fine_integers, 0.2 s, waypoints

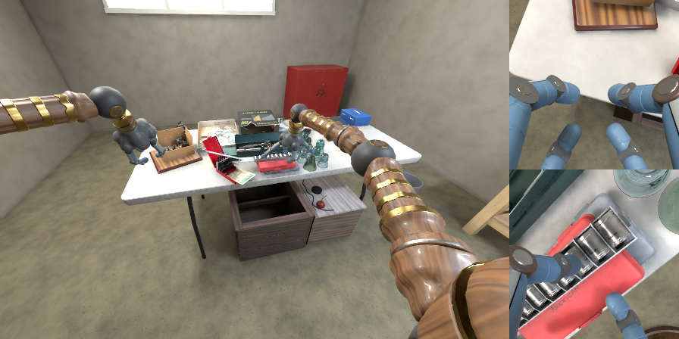R 965 -405 90, 24 0 -97, -97 3 -24, 46, tips 0 -33 178, 145 0 158, 0 33 179, -146 0 158. L 858 248 271, 53 1 -85, 76 -46 47, 50, tips 0 34 178, 35 0 179, 0 -35 179, -35 0 179. Camera 122 -19 669, 78 -18 -60, -22 -97 0
96508,-40525,9006,-20615,21233,-2512,4597,0,-3255,17832,14548,1,15803,-23,3302,17851,-14587,2,15763,85815,24846,27126,23663,14484,6871,4961,0,3415,17841,3464,-20,17904,-26,-3506,17890,-3468,-26,17858

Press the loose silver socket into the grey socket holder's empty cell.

96408,-40478,7843,-20681,21282,-2394,4581,0,-3247,17869,14545,1,15832,-23,3229,17829,-14507,3,15850,85819,24849,27123,23673,14485,6869,4960,0,3341,17837,3479,-19,17823,-26,-3578,17812,-3399,-26,17855
